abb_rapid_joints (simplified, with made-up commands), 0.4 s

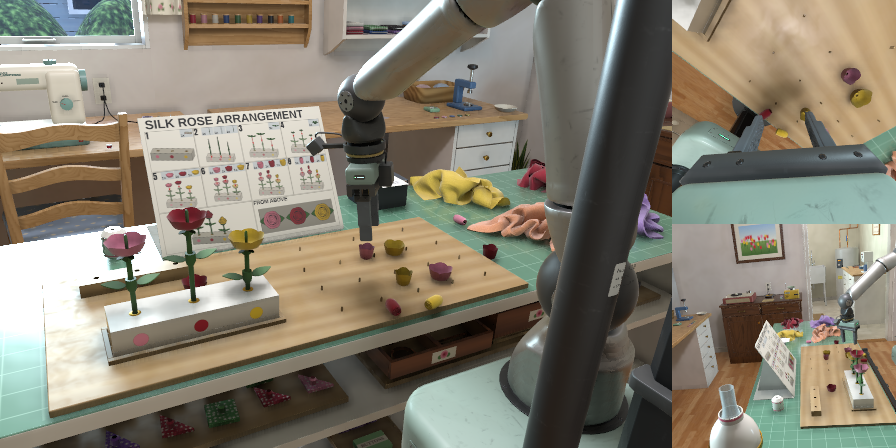R joints -25 9 -9 119 -2 57 -32, 408 98 145, -8 -8 -99, 76 -65 0, 60. Torso joints 441. Camera -359 564 526, 82 -43 -39, -45 -89 3
MoveAbsJ [-24.7,9.0,-8.6,119.4,-2.5,57.3,-32.2], v10, fine, tool0;
g_MoveTo 59.6;
Set_torso [441.1];

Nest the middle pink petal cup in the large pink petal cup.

MoveAbsJ [-13.3,6.9,-14.7,127.8,0.2,46.9,-48.0], v300, fine, tool0;
